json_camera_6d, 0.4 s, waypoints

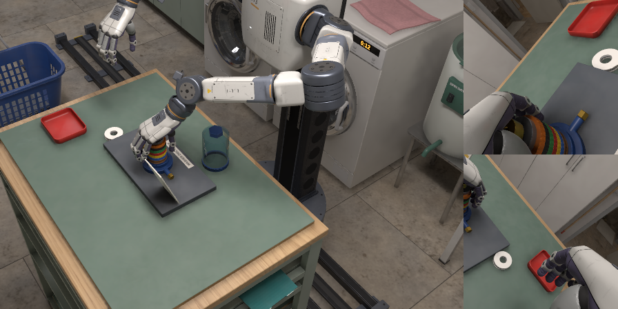R -313 -288 1582, -3 72 70, -56 57 -60, 67, tips 15 6 124, 21 88 125, 4 88 125, -12 89 122, -28 91 109. L -204 -12 1486, -3 72 69, 96 -17 22, 69, tips 15 -5 124, 21 -88 125, 3 -88 125, -13 -89 122, -28 -90 109. Base. Camera 2024, 3 -72 -70
{"right": {"position": [-0.313, -0.288, 1.582], "rotation": [0.829, 0.406, -0.383, -0.558, 0.568, -0.605], "gripper": 0.067, "thumb": [0.015, 0.006, 0.124], "index": [0.021, 0.088, 0.125], "middle": [0.004, 0.088, 0.125], "ring": [-0.012, 0.089, 0.122], "little": [-0.028, 0.091, 0.109]}, "left": {"position": [-0.204, -0.012, 1.486], "rotation": [-0.275, -0.673, 0.686, 0.961, -0.171, 0.218], "gripper": 0.069, "thumb": [0.015, -0.005, 0.124], "index": [0.021, -0.088, 0.125], "middle": [0.003, -0.088, 0.125], "ring": [-0.013, -0.089, 0.122], "little": [-0.028, -0.090, 0.109]}, "base": [0.000, 0.000, 0.000]}

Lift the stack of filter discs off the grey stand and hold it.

{"right": {"position": [-0.313, -0.288, 1.582], "rotation": [0.829, 0.406, -0.383, -0.558, 0.568, -0.605], "gripper": 0.068, "thumb": [0.015, 0.005, 0.125], "index": [0.021, 0.089, 0.126], "middle": [0.004, 0.088, 0.125], "ring": [-0.012, 0.089, 0.122], "little": [-0.027, 0.091, 0.109]}, "left": {"position": [-0.203, -0.012, 1.486], "rotation": [-0.276, -0.673, 0.687, 0.961, -0.171, 0.219], "gripper": 0.065, "thumb": [0.015, -0.010, 0.124], "index": [0.021, -0.083, 0.125], "middle": [0.004, -0.083, 0.125], "ring": [-0.013, -0.085, 0.122], "little": [-0.028, -0.086, 0.109]}, "base": [0.000, 0.000, 0.000]}
